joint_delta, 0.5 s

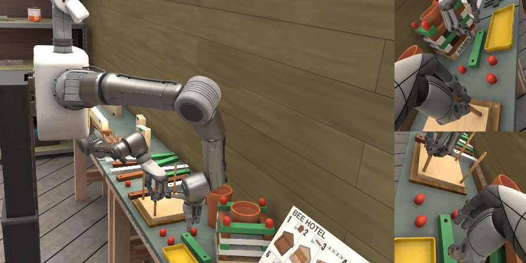R joints 84 65 -135 104 -135 -10 -151, 446 -294 114, 0 0 -100, 42 91 0, 35, tips 14 25 134, 25 76 135, 6 76 135, -11 77 131. L joints 13 16 -68 120 -2 -76 32, 380 -73 112, 1 -1 -100, -71 71 -2, 0, tips 17 -41 134, 25 -54 135, 6 -58 136, -11 -51 132. Torso joints 893. Camera -37 -1546 926, 34 88 -33, 94 -34 7

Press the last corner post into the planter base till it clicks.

R500500500500500500500499t500500499i500500500m500500500r500500500 L496501499491497511500500t497490496i499502499m500507497
